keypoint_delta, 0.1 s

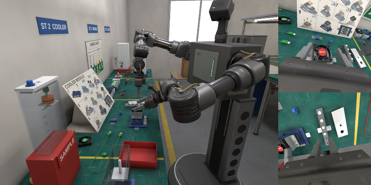R -7 399 1040, 0 100 1, 4 -1 100, 24. L -16 402 869, -85 46 25, 23 -9 97, 80. Base. Camera 506, 0 35 94, 100 1 0

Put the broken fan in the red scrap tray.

R500497501 L497487497508516498510518498 B500500500
